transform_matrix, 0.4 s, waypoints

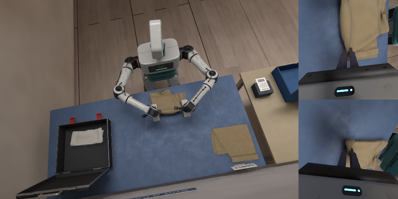R 468 -90 43, -25 14 -96, -97 -1 26, 12. L 478 100 43, -25 -14 -96, -97 -1 25, 10. Base. Camera 948 -62 1556, -38 -5 -92, 15 98 -12
right matrix: -0.025 -0.967 -0.254 0.468 -0.991 -0.010 0.135 -0.090 -0.133 0.255 -0.958 0.043; gripper: 0.012
left matrix: 0.047 -0.967 -0.250 0.478 -0.989 -0.011 -0.145 0.100 0.137 0.254 -0.958 0.043; gripper: 0.010
base: 0.000 0.000 0.000

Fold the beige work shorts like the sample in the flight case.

right matrix: -0.021 -0.973 -0.228 0.459 -0.991 -0.010 0.136 -0.090 -0.135 0.229 -0.964 0.083; gripper: 0.007
left matrix: 0.037 -0.972 -0.233 0.469 -0.990 -0.004 -0.142 0.100 0.137 0.236 -0.962 0.083; gripper: 0.005
